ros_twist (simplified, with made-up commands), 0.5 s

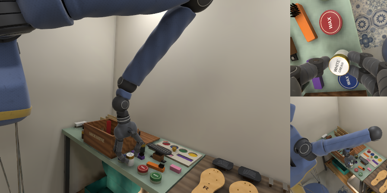R 505 -350 50, 22 -11 -97, -88 41 -24, 32, tips 0 -27 176, 15 26 177, -15 29 178. Base. Camera -38 -796 421, 81 57 -11, 58 -81 7

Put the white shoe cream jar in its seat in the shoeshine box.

twist: {linear: {x: 0.039, y: -0.012, z: 0.176}, angular: {x: 0.00, y: 0.00, z: 0.00}}
gripper: {position: 0.018}
thumb: {thumb_x: 0.000, thumb_y: 0.000, thumb_z: 0.000}
index: {index_x: 0.000, index_y: 0.000, index_z: 0.000}
middle: {middle_x: 0.000, middle_y: 0.000, middle_z: 0.000}
cmd_vel: {linear: {x: 0.000, y: 0.000}, angular: {z: 0.000}}
